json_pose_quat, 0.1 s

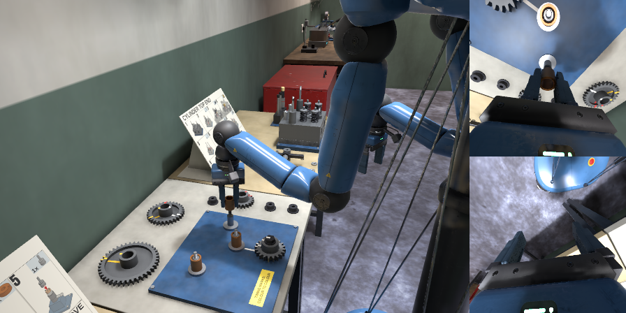R 251 -215 108, 0 0 -100, 0 100 0, 94. L 417 300 105, 0 0 -100, 64 77 0, 29. Base. Camera -303 866 697, 70 -57 -43, -65 -76 -4
{"right": {"position": [0.251, -0.215, 0.108], "rotation": [0.000, 0.000, -1.000, 0.000], "gripper": 0.094}, "left": {"position": [0.417, 0.300, 0.105], "rotation": [0.000, -0.340, -0.940, -0.002], "gripper": 0.029}, "base": [0.000, 0.000, 0.000]}

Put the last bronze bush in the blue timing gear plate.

{"right": {"position": [0.251, -0.214, 0.108]}, "left": {"position": [0.417, 0.299, 0.092], "rotation": [0.001, -0.340, -0.940, -0.002], "gripper": 0.019}}
